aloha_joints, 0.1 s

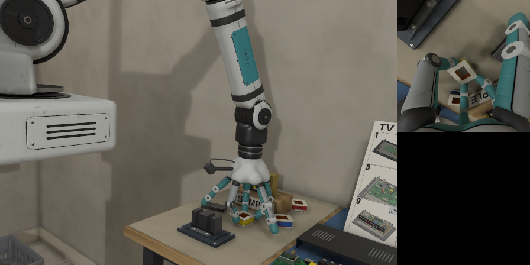R joints 11 49 105 0 25 -11, 554 -96 18, 0 0 -100, 100 -2 0, 49, tips 0 -33 146, 106 -34 135, 19 27 146, -18 26 146, -106 -34 135. Torso joints 749. Base. Camera -153 -565 360, 73 66 -17, 68 -73 6
[0.195, 0.855, 1.840, 0.007, 0.444, -0.185, 0.31, 0.000, -0.033, 0.146, 0.106, -0.034, 0.135, 0.019, 0.027, 0.146, -0.018, 0.026, 0.146, -0.106, -0.034, 0.135, 0.749, 0.000, 0.000, 0.000]

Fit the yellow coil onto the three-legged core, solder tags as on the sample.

[0.195, 0.855, 1.841, 0.007, 0.443, -0.185, 0.22, 0.000, -0.019, 0.141, 0.100, -0.032, 0.140, 0.013, 0.016, 0.142, -0.013, 0.017, 0.142, -0.100, -0.032, 0.140, 0.749, 0.000, 0.000, 0.000]
